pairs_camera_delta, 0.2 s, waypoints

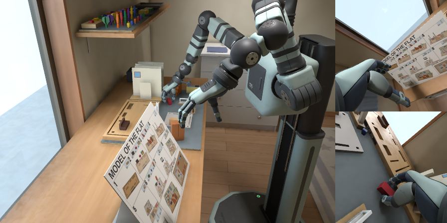R 8 -63 1586, 1 89 45, -97 11 -19, 27, tips 13 21 104, 20 61 105, 5 60 105, -9 34 55. L 86 22 726, 1 89 46, 99 -6 10, 81, tips 13 10 103, 18 -89 104, 3 -89 105, -11 -90 102. Base. Camera 1458, -1 -89 -46

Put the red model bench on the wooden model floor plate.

R: position x=+0 y=+0 z=+0 grip=-7 thumb thumb_x=+0 thumb_y=+4 thumb_z=+0 index index_x=+0 index_y=-3 index_z=+0 middle middle_x=+0 middle_y=-3 middle_z=+0 ring ring_x=+0 ring_y=+0 ring_z=+1 | L: position x=+0 y=+0 z=+0 | base forward=+0 left=+0 turn_left=+0.0
